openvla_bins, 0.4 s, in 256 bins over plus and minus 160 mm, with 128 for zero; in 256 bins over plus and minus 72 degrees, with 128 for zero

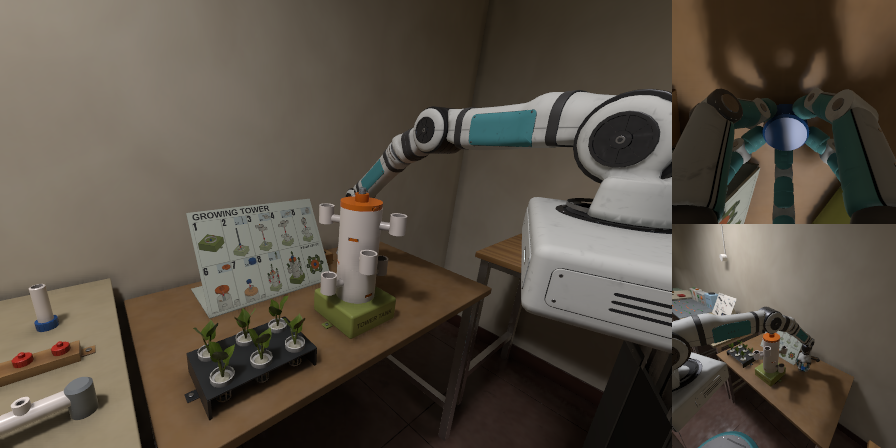R 62 150 1125, -6 95 30, -1 30 -95, 34, tips 0 -24 147, 25 -7 147, 16 21 147, -15 20 147, -22 -7 146. Base. Camera 1254, 5 -95 -30

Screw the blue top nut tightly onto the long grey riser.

122 64 83 128 123 127 32 128 128 128 127 128 127 127 126 127 130 127 127 129 129 127 128 128 128
